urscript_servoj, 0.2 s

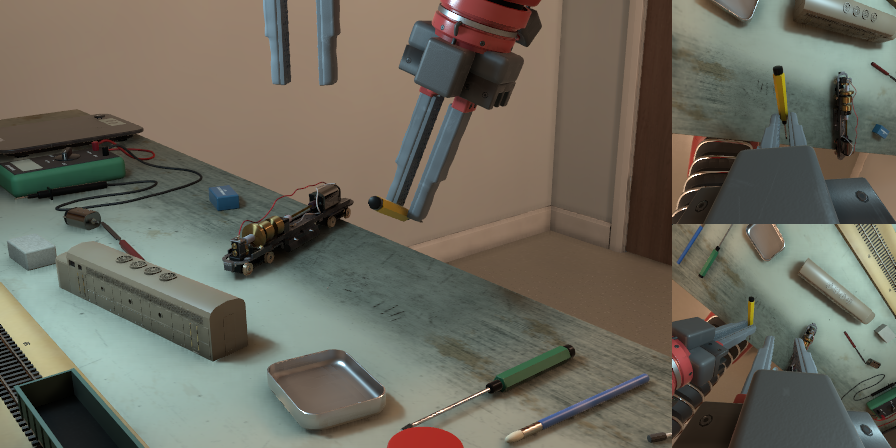R joints 40 18 -36 12 -40 -39 -33, 629 -110 1042, 0 0 -100, 64 -77 0, 26. L joints 2 6 -30 24 -44 -33 21, 564 -61 934, 21 -26 -94, 35 -88 33, 10. Torso joints 830. Camera 991 447 1140, -54 -78 -32, -82 58 -3
servoj([0.7046, 0.3127, -0.6358, 0.2056, -0.6938, -0.6882, -0.5731]) # right
rq_move(171) # right
servoj([0.0394, 0.1058, -0.5202, 0.4116, -0.7691, -0.5742, 0.3605]) # left
rq_move(222) # left
set_torso([0.830])

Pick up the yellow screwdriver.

servoj([-0.0170, 0.0779, -0.5137, 0.4387, -0.7193, -0.5265, 0.1496]) # left
rq_move(254) # left
